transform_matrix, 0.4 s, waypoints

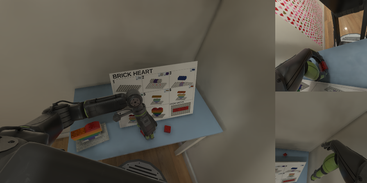R 584 -111 550, -1 0 -100, 100 0 -1, 96, tips 15 -12 123, 21 106 124, 4 106 125, -13 107 122, -28 104 102. L 306 39 18, 9 3 -100, 61 79 8, 29, tips 15 -24 125, 24 -69 126, 6 -68 126, -10 -40 66, -22 -39 60. Base. Camera 95 18 651, 58 15 -80, 25 -97 0
right matrix: 0.000 1.000 -0.005 0.584 1.000 0.000 -0.002 -0.111 -0.002 -0.005 -1.000 0.550; gripper: 0.096; thumb: 0.015 -0.012 0.123; index: 0.021 0.106 0.124; middle: 0.004 0.106 0.125; ring: -0.013 0.107 0.122; little: -0.028 0.104 0.102
left matrix: -0.785 0.614 0.089 0.306 0.618 0.785 0.032 0.039 -0.050 0.081 -0.995 0.018; gripper: 0.029; thumb: 0.015 -0.024 0.125; index: 0.024 -0.069 0.126; middle: 0.006 -0.068 0.126; ring: -0.010 -0.040 0.066; little: -0.022 -0.039 0.060
base: 0.000 0.000 0.000

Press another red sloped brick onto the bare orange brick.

right matrix: 0.000 1.000 -0.006 0.585 1.000 0.000 -0.003 -0.110 -0.003 -0.006 -1.000 0.549
left matrix: -0.784 0.613 0.093 0.308 0.618 0.785 0.037 0.041 -0.050 0.086 -0.995 0.024; gripper: 0.013; thumb: 0.016 -0.037 0.122; index: 0.023 -0.062 0.125; middle: 0.006 -0.063 0.124; ring: -0.010 -0.040 0.063; little: -0.021 -0.039 0.057
